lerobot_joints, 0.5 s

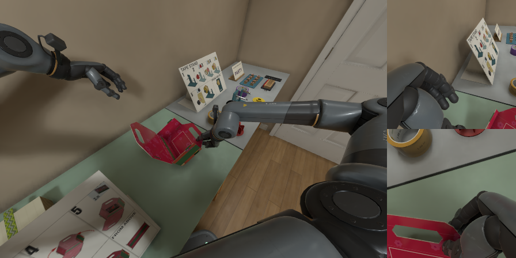R joints 57 84 -69 121 -111 54 -18, 500 -159 79, 44 68 -59, 8 -68 -73, 0, tips 17 42 122, 24 56 124, 6 55 124, -14 43 56. L joints 88 82 -76 94 -59 48 -157, 589 116 337, -11 -50 -86, -97 24 -1, 34, tips 17 -21 123, 26 -72 125, 6 -72 124, -13 -40 67. Torso joints 631. Base. Head -16 46. Camera 127 -22 567, 67 -19 -72, -28 -96 0
{"right_j1.pos": 57.0, "right_j2.pos": 84.0, "right_j3.pos": -69.5, "right_j4.pos": 121.1, "right_j5.pos": -111.2, "right_j6.pos": 53.8, "right_j7.pos": -17.9, "right_grip.pos": 0, "right_thumb_x.pos": 17.2, "right_thumb_y.pos": 41.8, "right_thumb_z.pos": 121.6, "right_index_x.pos": 24.3, "right_index_y.pos": 55.8, "right_index_z.pos": 124.0, "right_middle_x.pos": 5.6, "right_middle_y.pos": 55.0, "right_middle_z.pos": 123.7, "right_ring_x.pos": -13.6, "right_ring_y.pos": 43.2, "right_ring_z.pos": 56.1, "left_j1.pos": 88.2, "left_j2.pos": 82.0, "left_j3.pos": -76.3, "left_j4.pos": 94.4, "left_j5.pos": -59.1, "left_j6.pos": 48.2, "left_j7.pos": -157.5, "left_grip.pos": 36, "left_thumb_x.pos": 16.9, "left_thumb_y.pos": -21.2, "left_thumb_z.pos": 123.3, "left_index_x.pos": 25.8, "left_index_y.pos": -71.8, "left_index_z.pos": 124.7, "left_middle_x.pos": 5.6, "left_middle_y.pos": -72.3, "left_middle_z.pos": 124.4, "left_ring_x.pos": -13.1, "left_ring_y.pos": -40.3, "left_ring_z.pos": 66.6, "t1.pos": 631.5, "forward.pos": 0.0, "left.pos": 0.0, "turn_left.pos": 0.0, "pan.pos": -16.1, "tilt.pos": 46.0}

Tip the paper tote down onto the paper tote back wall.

{"right_j1.pos": 54.0, "right_j2.pos": 80.7, "right_j3.pos": -70.7, "right_j4.pos": 114.7, "right_j5.pos": -101.8, "right_j6.pos": 58.0, "right_j7.pos": -12.9, "right_grip.pos": 0, "right_thumb_x.pos": 17.1, "right_thumb_y.pos": 41.9, "right_thumb_z.pos": 121.5, "right_index_x.pos": 24.4, "right_index_y.pos": 56.5, "right_index_z.pos": 123.3, "right_middle_x.pos": 5.6, "right_middle_y.pos": 55.2, "right_middle_z.pos": 123.9, "right_ring_x.pos": -13.4, "right_ring_y.pos": 43.3, "right_ring_z.pos": 56.2, "left_j1.pos": 88.2, "left_j2.pos": 82.0, "left_j3.pos": -76.3, "left_j4.pos": 94.4, "left_j5.pos": -59.1, "left_j6.pos": 48.2, "left_j7.pos": -157.5, "left_grip.pos": 36, "left_thumb_x.pos": 17.0, "left_thumb_y.pos": -21.0, "left_thumb_z.pos": 123.4, "left_index_x.pos": 26.3, "left_index_y.pos": -72.0, "left_index_z.pos": 124.8, "left_middle_x.pos": 5.6, "left_middle_y.pos": -72.0, "left_middle_z.pos": 124.6, "left_ring_x.pos": -13.3, "left_ring_y.pos": -40.0, "left_ring_z.pos": 66.1, "t1.pos": 631.5, "forward.pos": 0.0, "left.pos": 0.0, "turn_left.pos": 0.0, "pan.pos": -16.2, "tilt.pos": 46.0}
